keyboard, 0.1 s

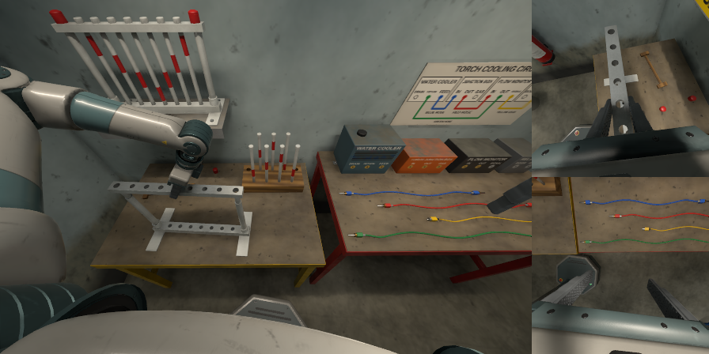R 583 346 194, 0 100 0, 99 0 -15, 128. L -306 490 359, -52 85 2, 5 0 100, 36. Base. Camera 827, 0 76 65, 100 0 0

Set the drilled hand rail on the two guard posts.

L> f5 x35
